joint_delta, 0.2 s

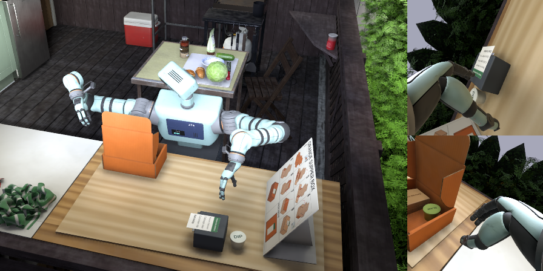R joints -6 85 75 110 150 -105 56, 393 -395 179, 8 44 -90, 97 17 17, 33, tips 13 17 105, 17 63 106, 4 62 105. L joints 117 82 -73 90 106 -77 37, 664 293 140, 20 15 -97, -92 36 -14, 81, tips 12 13 101, 17 -89 104, 3 -93 104. Torso joints 105. Base. Camera 1941 419 1263, -81 -15 -56, -20 98 4

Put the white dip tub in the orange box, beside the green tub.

R500500500500500500500501t500500500i500500500m500501500 L484462488393437515522500t500500500i500497498m500500500 B500500500
